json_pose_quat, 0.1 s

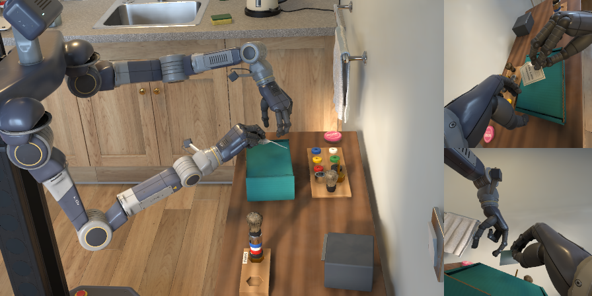R 629 85 154, 75 56 -35, 40 3 92, 0, tips 15 41 123, 24 50 125, 7 54 125, -10 43 56, -22 42 51. L 668 181 134, -4 5 -100, -67 74 7, 51, tips 15 -14 124, 23 -79 126, 7 -80 125, -10 -40 66, -22 -39 60. Base. Camera 750 -1476 1000, -13 86 -49, 99 11 -7
{"right": {"position": [0.629, 0.085, 0.154], "rotation": [0.199, 0.446, 0.688, 0.536], "gripper": 0.000, "thumb": [0.015, 0.041, 0.123], "index": [0.024, 0.050, 0.125], "middle": [0.007, 0.054, 0.125], "ring": [-0.010, 0.043, 0.056], "little": [-0.022, 0.042, 0.051]}, "left": {"position": [0.668, 0.181, 0.134], "rotation": [0.010, 0.361, -0.932, -0.031], "gripper": 0.051, "thumb": [0.015, -0.014, 0.124], "index": [0.023, -0.079, 0.126], "middle": [0.007, -0.080, 0.125], "ring": [-0.010, -0.040, 0.066], "little": [-0.022, -0.039, 0.060]}, "base": [0.000, 0.000, 0.000]}

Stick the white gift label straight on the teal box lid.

{"right": {"rotation": [0.196, 0.457, 0.678, 0.542], "thumb": [0.016, 0.046, 0.121], "index": [0.023, 0.046, 0.124], "middle": [0.006, 0.051, 0.124], "ring": [-0.010, 0.042, 0.056], "little": [-0.022, 0.042, 0.052]}, "left": {"little": [-0.021, -0.039, 0.059]}}
